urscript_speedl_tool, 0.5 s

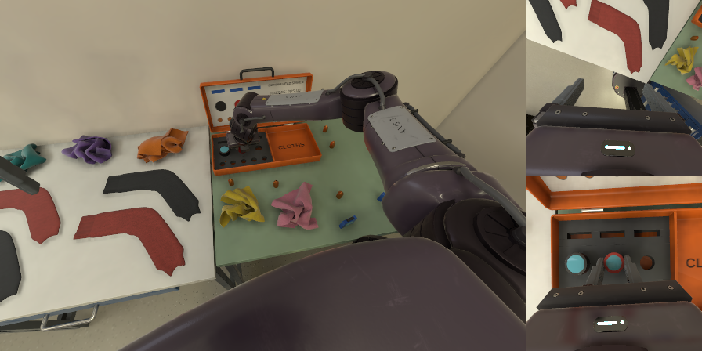R -83 593 569, -12 87 48, 97 1 24, 35. L -414 263 140, 1 100 0, 89 0 45, 110. Base. Head -26 54. Camera 640, 0 81 58, 100 0 0

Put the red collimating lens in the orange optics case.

speedl(in_tool([-0.010, 0.001, 0.016, 0.00, 0.00, 0.00]), a=5) # right
rq_move(180) # right
speedl(in_tool([0.000, 0.000, 0.000, 0.00, 0.00, 0.00]), a=5) # left
rq_move(0) # left
set_base([0.000, 0.000, 0.000])
set_head([0.00, 0.00])
